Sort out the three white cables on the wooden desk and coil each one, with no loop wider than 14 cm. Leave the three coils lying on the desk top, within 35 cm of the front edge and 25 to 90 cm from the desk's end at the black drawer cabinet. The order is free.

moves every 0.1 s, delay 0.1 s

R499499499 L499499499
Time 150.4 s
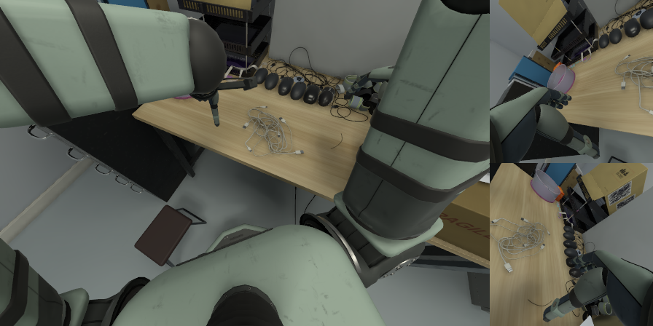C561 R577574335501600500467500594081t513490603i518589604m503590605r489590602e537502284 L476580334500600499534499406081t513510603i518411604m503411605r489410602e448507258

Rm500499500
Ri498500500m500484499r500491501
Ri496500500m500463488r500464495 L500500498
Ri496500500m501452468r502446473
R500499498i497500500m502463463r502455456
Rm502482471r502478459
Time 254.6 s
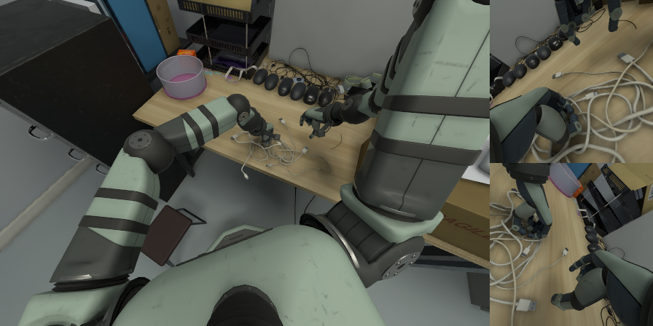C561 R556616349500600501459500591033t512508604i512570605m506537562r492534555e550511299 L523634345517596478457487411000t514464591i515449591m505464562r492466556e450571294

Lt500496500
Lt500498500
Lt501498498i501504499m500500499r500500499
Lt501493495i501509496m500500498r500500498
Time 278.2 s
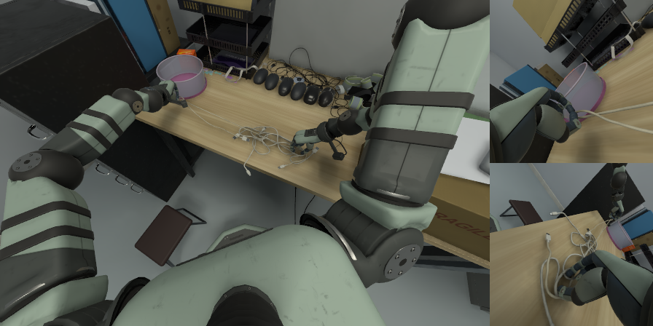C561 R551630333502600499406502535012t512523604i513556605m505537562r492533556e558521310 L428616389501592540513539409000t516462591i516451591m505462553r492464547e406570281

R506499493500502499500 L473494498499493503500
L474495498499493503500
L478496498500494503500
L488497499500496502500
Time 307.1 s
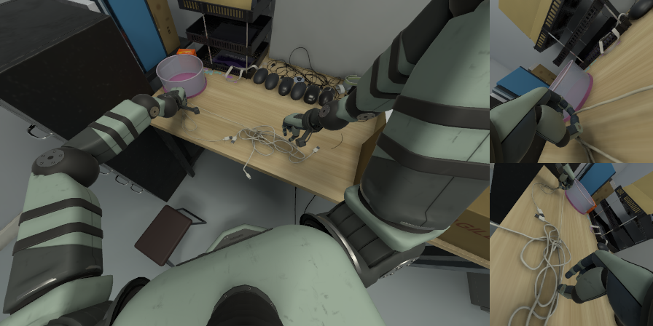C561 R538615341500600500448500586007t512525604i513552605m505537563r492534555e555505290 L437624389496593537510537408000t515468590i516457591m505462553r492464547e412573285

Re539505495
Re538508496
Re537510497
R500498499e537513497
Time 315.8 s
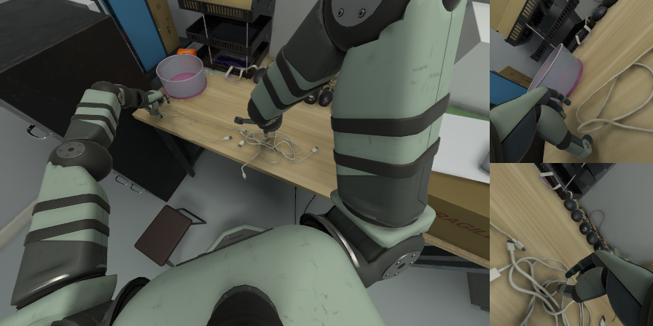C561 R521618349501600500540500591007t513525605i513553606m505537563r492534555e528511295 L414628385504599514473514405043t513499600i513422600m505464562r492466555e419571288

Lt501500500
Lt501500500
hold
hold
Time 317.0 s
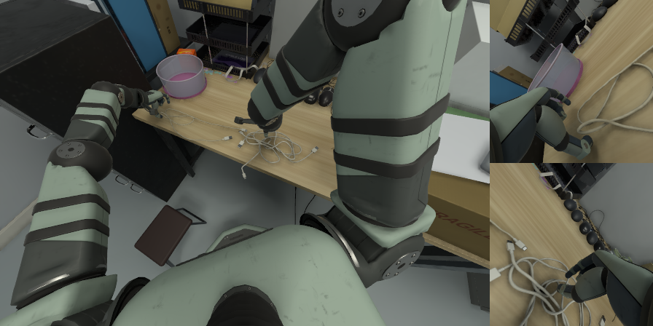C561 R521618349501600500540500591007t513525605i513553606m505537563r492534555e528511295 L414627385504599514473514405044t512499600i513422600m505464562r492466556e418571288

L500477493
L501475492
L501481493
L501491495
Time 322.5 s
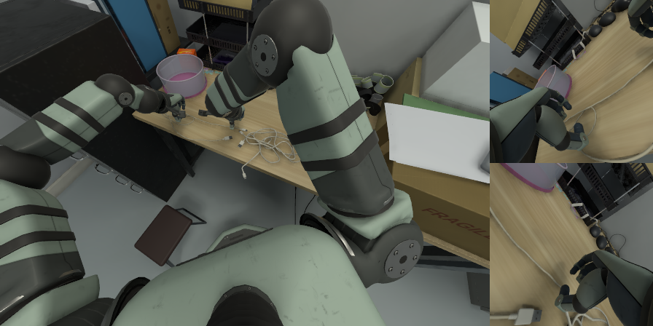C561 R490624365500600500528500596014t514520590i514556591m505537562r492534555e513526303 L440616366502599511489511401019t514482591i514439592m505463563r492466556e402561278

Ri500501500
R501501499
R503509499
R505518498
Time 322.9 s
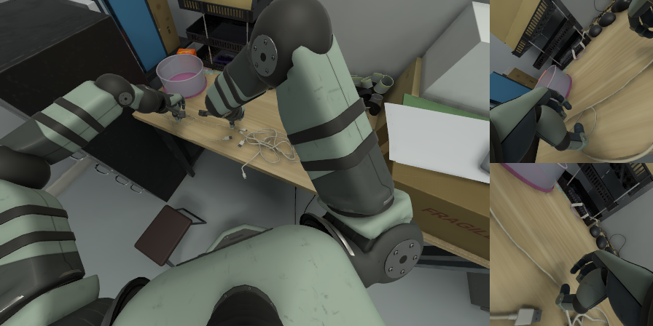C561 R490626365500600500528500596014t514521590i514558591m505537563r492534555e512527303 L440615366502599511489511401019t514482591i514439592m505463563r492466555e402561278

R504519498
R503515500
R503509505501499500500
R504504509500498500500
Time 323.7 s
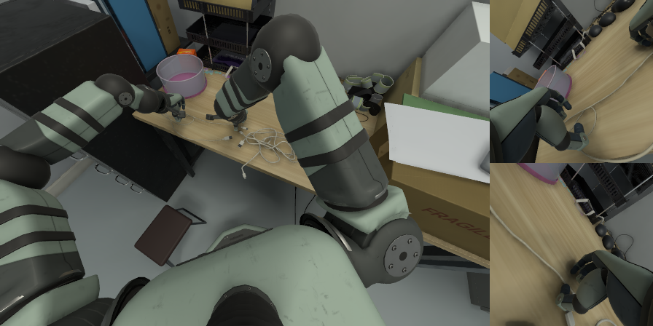C561 R493633371500600500524500597013t514521590i515556591m505537563r492534555e513532309 L440615366502599511489511401019t514482591i514439592m505463563r492466555e402561278

R503495497
R505492495i499502501
R508490495500499500500
R513490496500498500500i500499500
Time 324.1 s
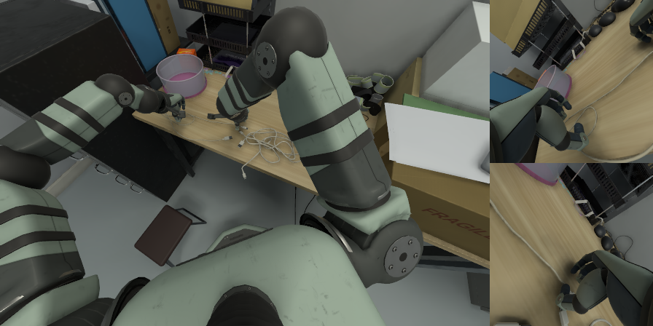C561 R495631369500600500522500597014t514521590i514559592m505537563r492534555e514530308 L440616366502599511489511401019t514482591i514439592m505463563r492466555e402561278

R517493496500497500500i500499500
R517496496500496501500
R511498497
R505499498
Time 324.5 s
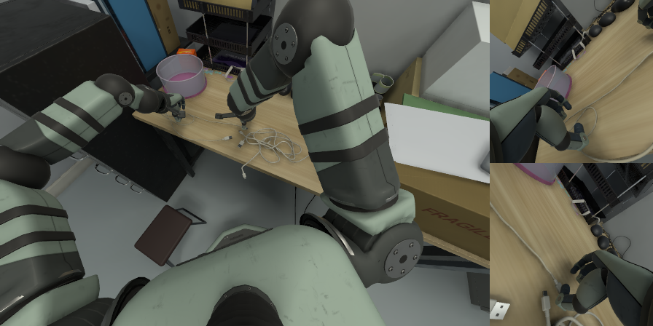C561 R501628368500600500517500598014t514521590i514558592m505537563r492534555e520525307 L440615366502599511489511401019t514482591i514439592m505463563r492466555e402561278

hold
hold
R500501496500507499500t500501500i500498500
R499504492500512499500t500502499i500498499m500500499
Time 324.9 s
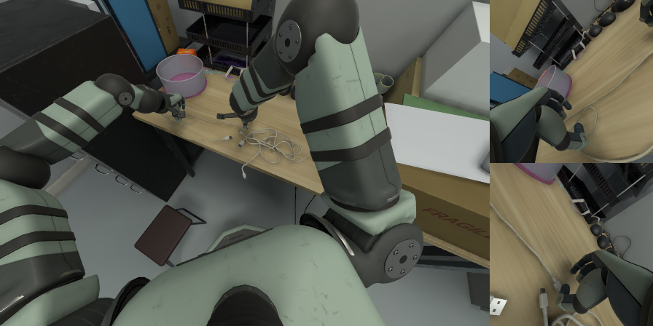C561 R502628368500600500519500598014t514521590i514558592m505537563r492534555e520525307 L440615366502599511489511401019t514482591i514439592m505463563r492466555e402561278

R498506491500511500500t501505499i501495498m500500498r500500499
R499507494500507500500t501500500i500499500m500500499r500500501
R501508497500504500500t500502499i500497499r500500499
R501509498t500499501i500501501m500500501r500500501
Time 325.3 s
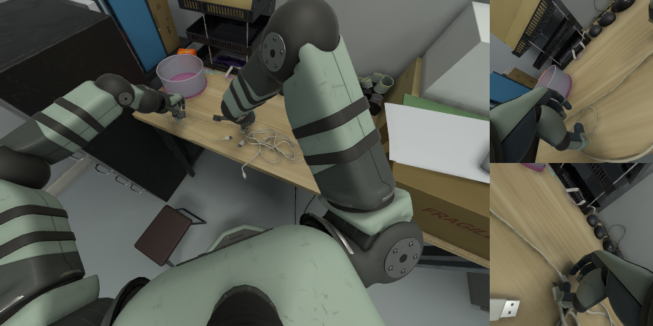C561 R501632365500600500533500595010t515524590i515555591m505537561r492533555e516528307 L440615366502599511489511401019t514482591i514439592m505463563r492466555e402561278

R500506499
Ri500502501
hold
Rt501498502
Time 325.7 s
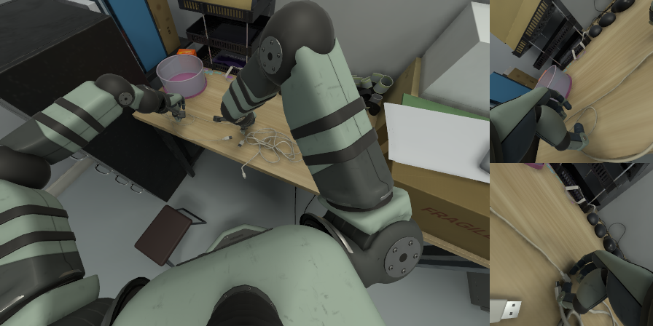C561 R501632366500600500533500594009t514524589i515555592m505537562r492534556e515529308 L440615366502599511489511401019t514482591i514439592m505463563r492466555e402561278

hold
Rt501500502i500498500
Rt501504501i500495500
hold
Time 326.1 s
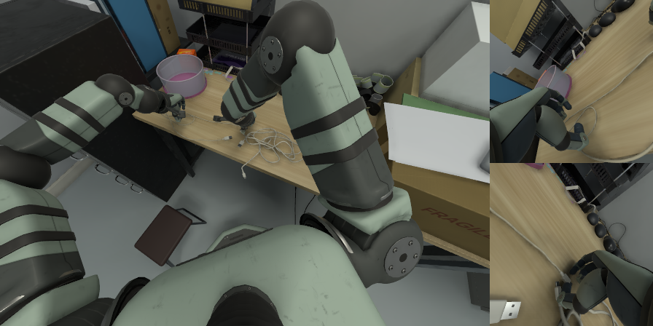C561 R501632366500600500533500594009t513524590i515554592m505537562r492534556e516529308 L440615366502599511489511401019t514482591i514439592m505463563r492466555e402561278

Ri500495500
Ri501495500
Rt501502500i500495500
Ri500495500
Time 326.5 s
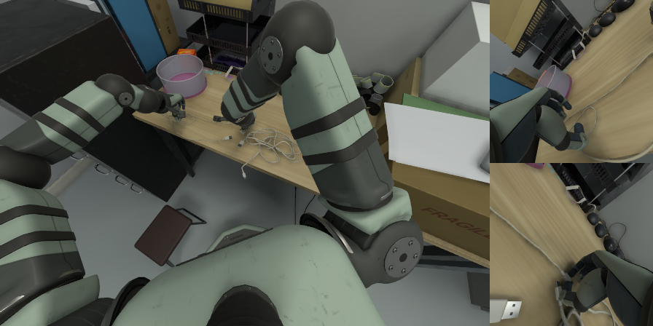C561 R501632366500600499533501594003t513527590i515549592m505537562r492534556e516529308 L440615366502599511489511401019t514482591i514439592m505463563r492466555e402561278

Rt501499500i500499499
Rt502502499i501497498m500500499r500500498
Rt502506497i501494496m500500497
Rt502507497r500500497
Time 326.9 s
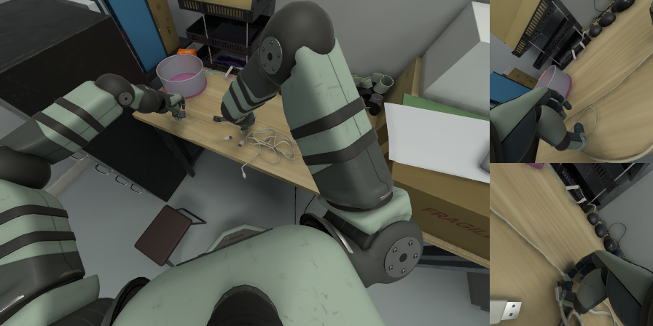C561 R501633366500600500533500594002t513527589i516547591m505537561r492534554e515529308 L440615366502599511489511401019t514482591i514439592m505463563r492466555e402561278

Rt502508497i501492496m500500497
Rm500500497r500500498
Rr500500498
Rm500500497r500500498
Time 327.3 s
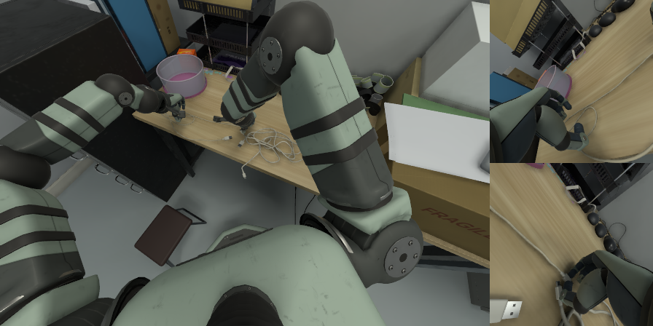C561 R501633366500600500533500594002t513528590i515547591m506537557r492534552e515529308 L440615366502599511489511401019t514482591i514439592m505463563r492466555e402561278

R500502499
R501496502m500500497r500500498 L503500498
R502490506 L505500497
R505486513501497500500t502507498i501494497m500500498r500500498 L509499495
R508485519501493500500t501504499i501496498m500501498r500501498 L514499493500499501500
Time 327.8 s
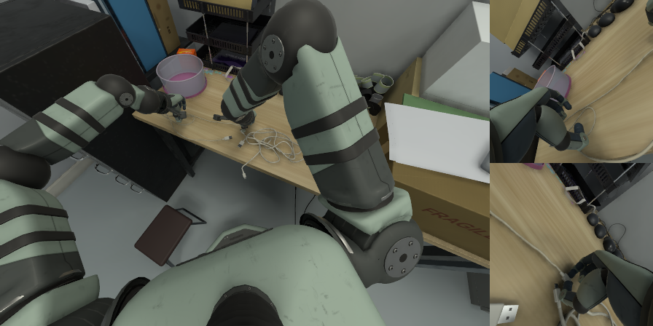C561 R501630367500600500532500595002t514527590i515547592m506537554r492534550e517527307 L441616365502599511489511401019t514482591i514439592m505463563r492466555e402560278

R510487525500491500500t501503499m500501499 L523500489499497501500
R511488531500490500500m500500501 L532502486497494500500
R512490536500488501500r500501500 L539503484497493500500
R512491539501486501500i500497498 L542504483497493500500
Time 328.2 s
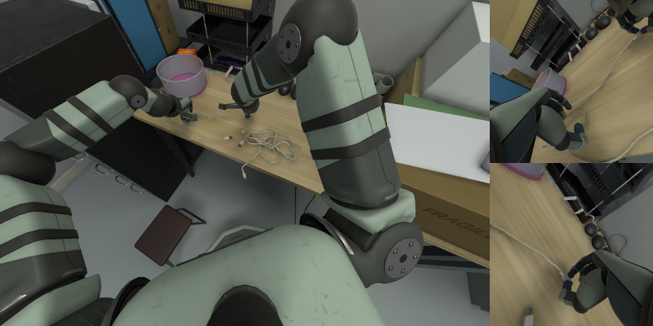C561 R505625379501600500519500598002t514527590i516547592m506537554r492535548e525527311 L452616360501600508495508400019t514482591i514439592m505463563r492466555e408559282

R512493540501485500500t500504498 L540505483497494500500e526502515
R511493538501485500500 L537506483498494500500
R507495524500490500500 L533509485498495500500
L529510487499496500500e525498510
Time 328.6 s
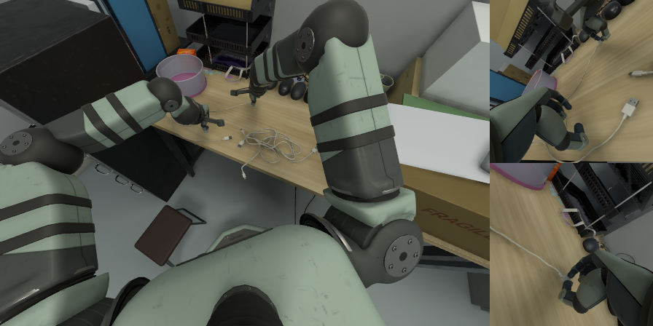C561 R510622395501600500498500600002t514527590i515547592m506537554r492535548e531532316 L468619353500600505504505400019t514482591i514439592m505463563r492466555e419559287

L526511488499496500500e526492508
L523511489499496500500e527490507
L515507493e518493504
hold
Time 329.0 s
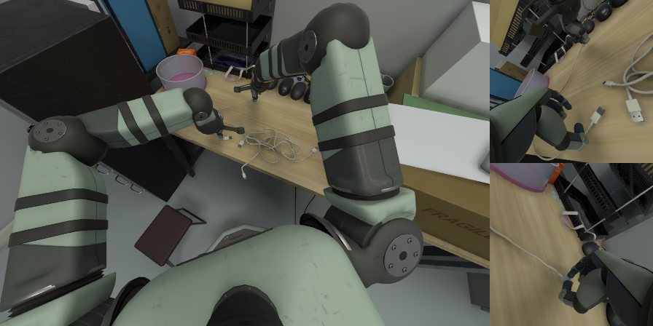C561 R510622396501600500496500600002t514527590i515547592m506537554r492535548e531532317 L478623349500600504510504401019t514482591i514439592m505463563r492466555e427556290

hold
hold
hold
hold
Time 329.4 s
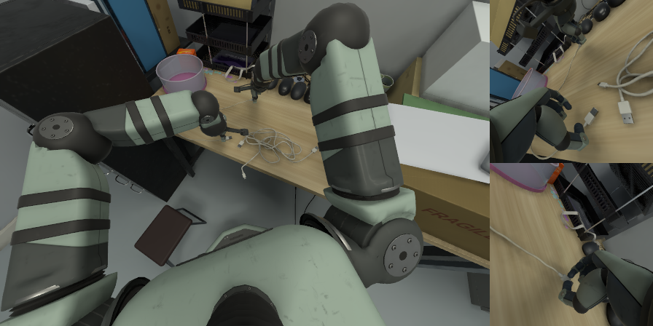C561 R510622396500600500497500600002t514527590i515547592m506537554r492535548e531532316 L479624349500600503510503401019t514482591i514439592m505463563r492466555e429555290

R499499498 L499499498
hold
hold
hold
L504508499500496500500t500499499i500501499
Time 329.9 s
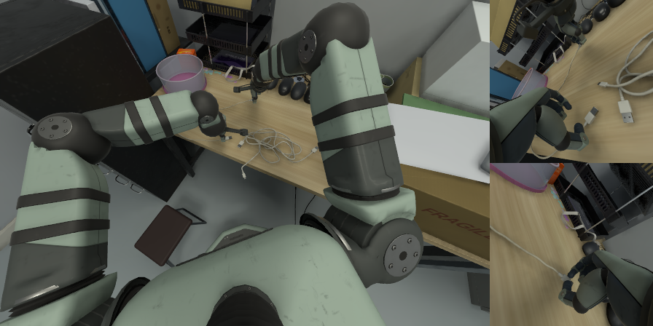C561 R510622396500600500497500600002t514527590i515547592m506537554r492535548e531532316 L479624349500600503510503401019t514482591i514439592m505463563r492466555e428555290

L507517498499492500500t500496499i500504499m500500499e519507506
L507518498499493500500t500498500i500502500e519504505
L503514499499496500500t500498500i500502500e511501502
L500511499t500494498i501505498m500500498r500500498
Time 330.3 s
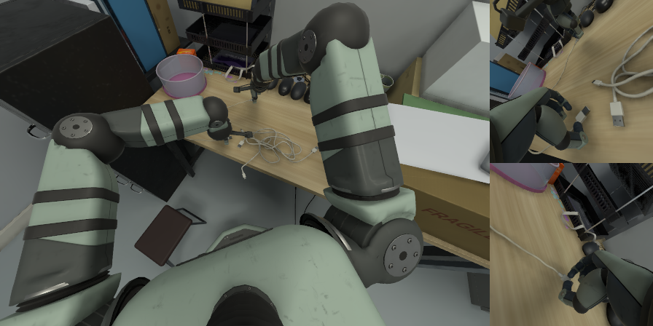C561 R510622396500600500497500600002t514527590i515547592m506537554r492535548e531532316 L481630348500600502518502402015t514480590i514442591m505463562r492466555e435557292

L499509499t499500500i500501500m500500501r500500501
L499506499t500501500i500499500m500500501r500500501
hold
hold
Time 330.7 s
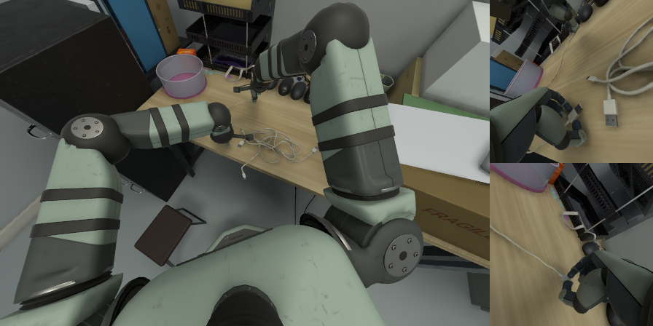C561 R510622396500600500497500600002t514527590i515547592m506537554r492535548e531532316 L481634348500600502519502402013t514478590i514443591m505463562r492466555e435558292

hold
Lt500499500i500501500
L500499499t500495500i500504500
hold
Li500504500
Li500504500
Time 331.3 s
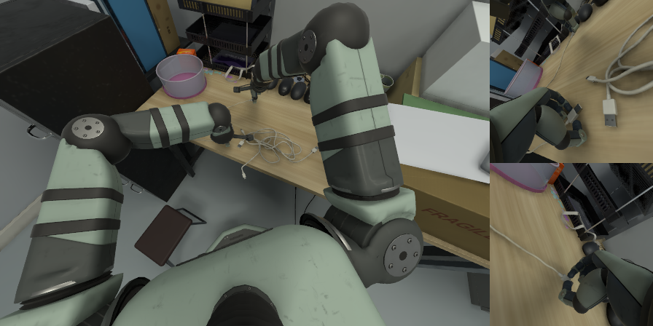C561 R510622396500600500497500600002t514527590i515547592m506537554r492535548e531532316 L481634348500600501519501402009t514476590i514445591m505463562r492466556e435558292

Lt500499500i500504500
Lt500498500i500504500
Lt500498500i500505500
Lt500501500i500501500
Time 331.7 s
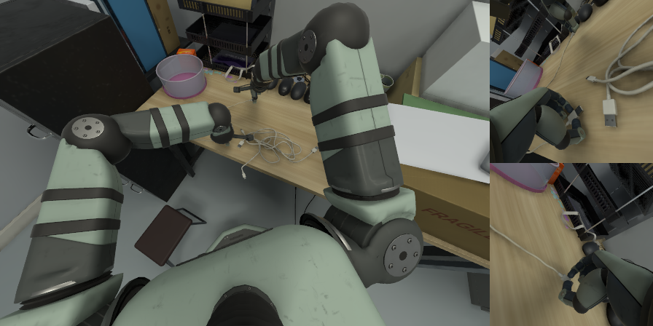C561 R510622396500600500497500600002t514527590i515547592m506537554r492535548e531532316 L481634348500600502519502402006t514474591i515449592m505463562r492466556e436558292

Lt501498498i501503498m500500499r500500499
Lt501494497i501505496m500500497r500500497
Lt501492496i501506496
Li501507497m500500497
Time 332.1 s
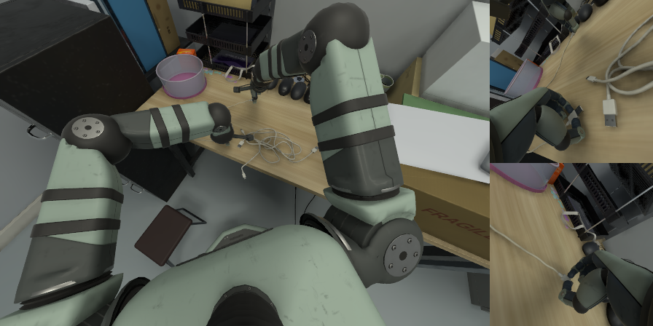C561 R510622396500600500497500600002t514527590i515547592m506537554r492535548e531532316 L481634348500600502519502402005t515474590i515449591m505463560r492466553e436558292

Lm500500497r500500498
Lr500500498
Lm500500497r500500498
hold
R500498499 L499497499m500500497r500500498
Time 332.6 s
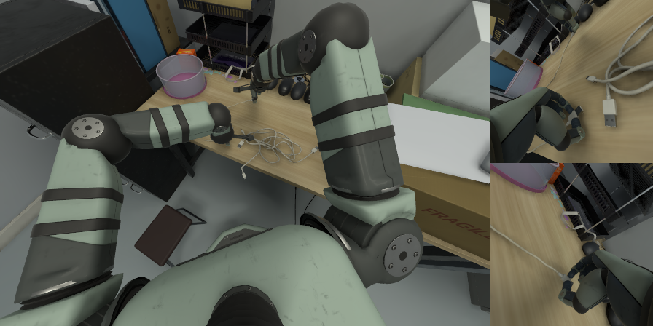C561 R510622396500600500497500600002t514527590i515547592m506537554r492535548e531532316 L481634348500600502519502402005t515474590i515450591m505463557r492466551e436558292

R500496500500498500500 L496487498501501500500
R501494500501496500500 L493475498503502500500
R502493500 L489465499505504500500m500499498r500499498
R504493499501498501500 L487460500505506500500
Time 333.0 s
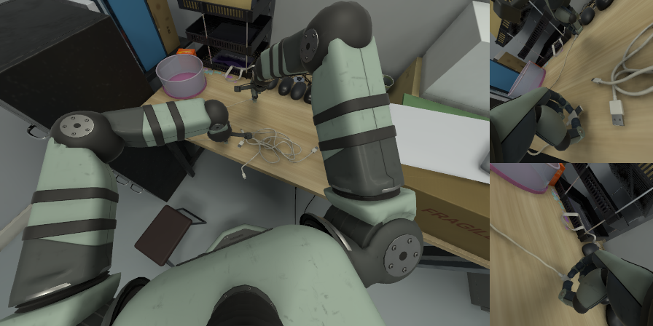C561 R510621396500600500493500600002t514527590i515547592m506537554r492535548e532531316 L479627348500600504517504402005t515474590i515450591m505463554r492466549e431552290

R506493498502499501500 L485455503506507501500e476480487
R508493497502499500500 L484451505506507501500
R509493497502499500500 L482450506506507501500t500493498r500499499
R511493496502499500500 L481449507506507500500
